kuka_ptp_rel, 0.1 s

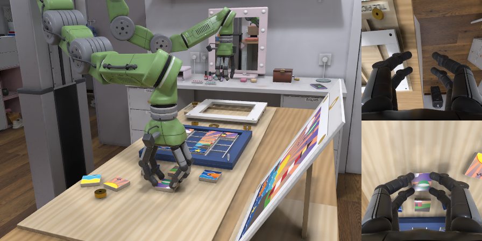R joints 27 30 23 41 142 115 -65, 570 -445 32, 0 0 -100, -100 0 0, 28, tips 18 -21 145, 18 23 146, -18 23 146, -18 -24 146. L joints 29 6 45 65 112 157 -13, 485 425 124, 0 0 -100, 10 100 0, 39, tips 18 27 147, 18 -28 146, -18 -28 146, -18 28 147. Torso joints 790. Base. Camera 884 -1132 400, -36 89 -29, 93 36 -3

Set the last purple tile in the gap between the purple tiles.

R: PTP_REL {A1 0.10, A2 -0.79, A3 1.66, A4 0.53, A5 -1.12, A6 2.04, A7 -1.23}
R: GRIP(13.3)
R: SET_index({index_x 0.0, index_y -1.4, index_z -0.9})
R: SET_middle({middle_x 0.0, middle_y -1.4, middle_z -0.8})
R: SET_ring({ring_x 0.0, ring_y 0.8, ring_z -1.6})
L: PTP_REL {A1 0.05, A2 -0.11, A3 0.10, A4 0.05, A5 -0.02, A6 0.04, A7 -0.08}
